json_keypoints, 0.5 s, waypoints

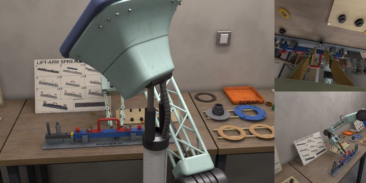R 724 -88 63, -70 31 -64, -41 -91 0, 37. Base. Camera -490 549 869, 77 -48 -42, -53 -85 0
{"arm": {"points": [808.2, -125.8, 140.2, 735.6, -62.2, 63.3, 712.3, -114.5, 63.5]}, "base": [0.0, 0.0, 0.000]}

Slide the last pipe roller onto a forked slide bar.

{"arm": {"points": [808.5, -124.6, 100.6, 736.1, -61.1, 23.4, 712.8, -113.4, 23.7]}, "base": [0.0, 0.1, 0.000]}
